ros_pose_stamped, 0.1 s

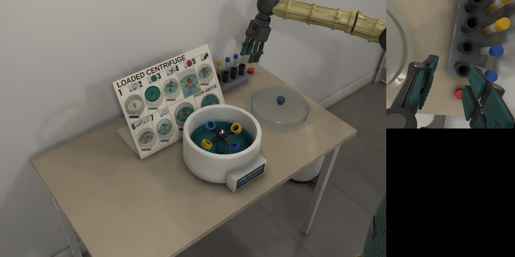R 667 -775 155, 18 10 -98, 70 -71 6, 46. Base. Camera 508 734 1146, 19 -70 -69, -96 -27 1
pose: {position: {x: 0.6668, y: -0.7755, z: 0.1555}, orientation: {x: -0.919, y: -0.381, z: -0.105, w: 0.011}}
gripper: {position: 0.0464}
base: {forward: 0.0000, left: 0.0000, turn_left: 0.000}

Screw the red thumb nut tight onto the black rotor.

pose: {position: {x: 0.6659, y: -0.8240, z: 0.1322}, orientation: {x: -0.906, y: -0.418, z: -0.062, w: 0.005}}
base: {forward: 0.0002, left: 0.0000, turn_left: 0.000}
